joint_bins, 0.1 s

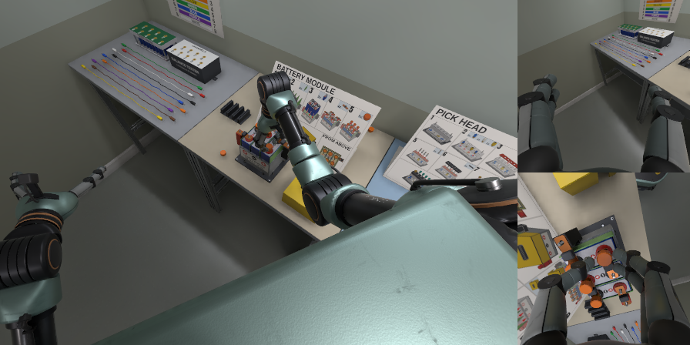R joints 28 3 79 3 -107 -101, 560 -255 167, 0 0 -100, -18 98 0, 25, tips 0 -22 145, 12 21 146, -12 21 146. L joints -13 17 136 0 -55 92, 530 282 348, 93 4 -37, -5 -97 -25, 126, tips 0 75 145, 12 -74 147, -12 -74 147. Torso joints 935. Base. Camera 116 -26 801, 47 -20 -86, -39 -92 0

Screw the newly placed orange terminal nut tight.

128 128 127 128 129 85 51 128 128 128 128 128 128 128 128 128 128 128 128 128 128 128 255 128 128 128 128 128 128 128 128 128 128 128 128 128
